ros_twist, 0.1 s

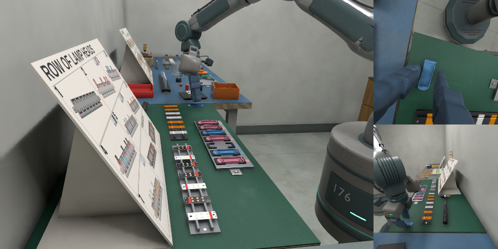R 334 -550 35, -6 25 -97, 31 92 22, 27. Base. Camera 783 357 310, -39 -85 -35, -91 40 2

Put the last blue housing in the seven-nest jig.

twist: {linear: {x: -0.003, y: 0.001, z: -0.052}, angular: {x: 0.05, y: -0.01, z: 0.04}}
gripper: {position: 0.027}
cmd_vel: {linear: {x: 0.000, y: 0.000}, angular: {z: 0.00}}
